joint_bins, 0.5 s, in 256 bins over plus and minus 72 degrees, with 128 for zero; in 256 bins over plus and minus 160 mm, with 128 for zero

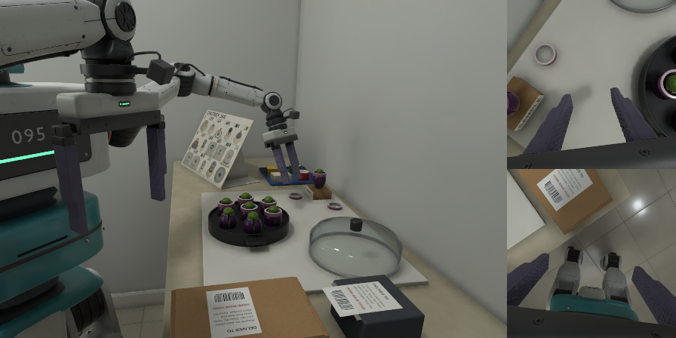R joints 109 5 -74 101 -67 102 -79, 302 41 257, 0 0 -100, 0 -100 0, 128. L joints 47 116 -71 74 133 -62 123, 269 723 115, 37 -5 -93, -13 -99 0, 59. Torso joints 372. Base. Camera 707 -259 455, -49 82 -28, 85 52 2

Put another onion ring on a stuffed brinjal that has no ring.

128 128 128 128 128 128 128 255 131 115 117 95 136 132 131 118 128 128 128 128
